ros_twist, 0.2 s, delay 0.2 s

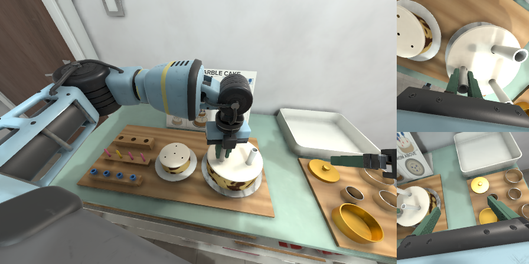R 481 -263 226, 60 10 -80, 16 -99 -1, 110. L 483 45 128, 1 0 -100, 39 -92 0, 19. Base. Head 20 43. Camera 207 28 472, 69 25 -68, 34 -94 0

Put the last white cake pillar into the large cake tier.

right_twist: {linear: {x: 0.000, y: 0.000, z: 0.000}, angular: {x: 0.00, y: 0.00, z: 0.00}}
right_gripper: {position: 0.110}
left_twist: {linear: {x: 0.000, y: 0.000, z: 0.000}, angular: {x: 0.00, y: 0.00, z: 0.00}}
left_gripper: {position: 0.031}
cmd_vel: {linear: {x: 0.000, y: 0.000}, angular: {z: 0.00}}
head: {pan: 0.00, tilt: 0.00}
